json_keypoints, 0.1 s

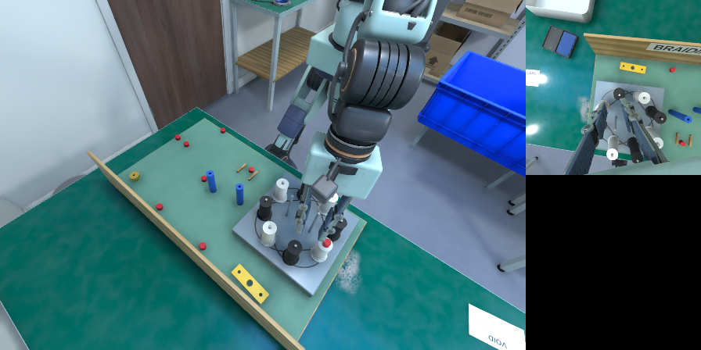R 538 205 177, 19 8 -98, 38 -92 0, 31. Base. Camera 760 233 589, -49 -34 -80, -63 77 6
{"arm": {"points": [515.4, 196.0, 294.2, 528.5, 228.7, 176.7, 547.8, 181.9, 176.8]}, "base": [0.0, 0.0, 0.000]}

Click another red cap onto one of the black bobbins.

{"arm": {"points": [544.3, 154.5, 289.2, 560.3, 186.0, 171.8, 575.4, 137.6, 171.8]}, "base": [-0.1, -0.1, 0.000]}
